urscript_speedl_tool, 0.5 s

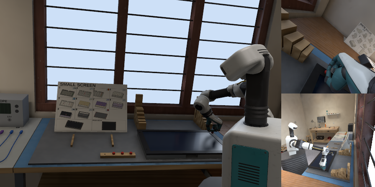R 490 565 1380, 4 100 2, 98 -5 17, 0, tips 17 40 105, 20 50 106, 7 44 66, -10 40 59, -21 40 53. Base. Camera 1433, 2 25 97, 100 -8 0

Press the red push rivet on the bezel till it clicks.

speedl(in_tool([0.001, -0.001, -0.045, 0.00, 0.00, 0.02]), a=5)
rq_move(255)
set_thumb([-0.004, -0.038, 0.022])
set_index([-0.007, 0.039, 0.020])
set_middle([0.000, 0.000, 0.005])
set_ring([0.000, -0.001, 0.007])
set_little([-0.001, 0.000, 0.002])
set_base([0.000, 0.000, 0.000])
